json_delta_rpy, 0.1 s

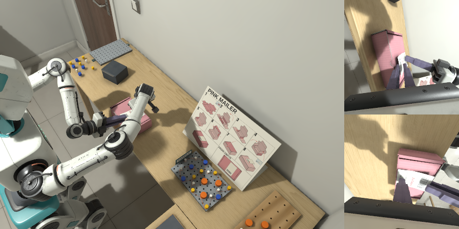R 589 -33 82, 1 43 -90, -100 2 -1, 0. L 495 -38 86, 93 -2 -37, 37 -3 93, 13. Base. Camera 188 -803 1125, 39 47 -79, 77 -64 0

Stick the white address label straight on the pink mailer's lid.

{"right": {"position": {"x": -0.4, "y": 0.2, "z": 0.4}}, "left": {"position": {"x": -12.7, "y": -0.2, "z": 3.8}}}
